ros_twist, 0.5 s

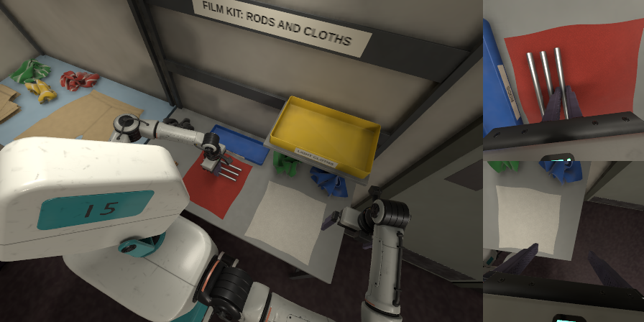R 351 -503 212, 0 0 -100, 0 -100 0, 128. L 458 60 14, 0 0 -100, -100 2 0, 14. Base. Camera 77 -259 973, 44 22 -87, 43 -90 -1

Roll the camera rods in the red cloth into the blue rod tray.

right_twist: {linear: {x: 0.000, y: 0.000, z: 0.000}, angular: {x: 0.00, y: 0.00, z: 0.00}}
right_gripper: {position: 0.128}
left_twist: {linear: {x: 0.000, y: 0.000, z: 0.000}, angular: {x: 0.00, y: 0.00, z: 0.00}}
left_gripper: {position: 0.029}
cmd_vel: {linear: {x: 0.000, y: 0.000}, angular: {z: 0.000}}
